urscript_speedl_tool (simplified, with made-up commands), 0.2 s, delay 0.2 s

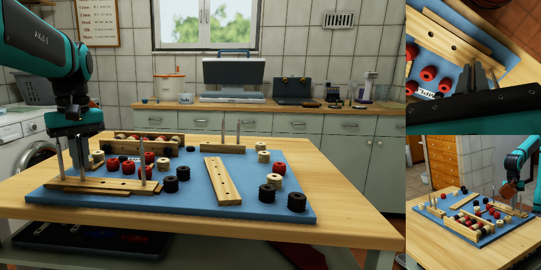R -282 220 555, 0 100 0, -78 0 -62, 9. Camera 1180, 0 26 96, 100 0 0

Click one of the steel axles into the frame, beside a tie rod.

speedl(in_tool([0.001, 0.001, 0.022, 0.00, 0.00, 0.00]), a=5)
rq_move(254)
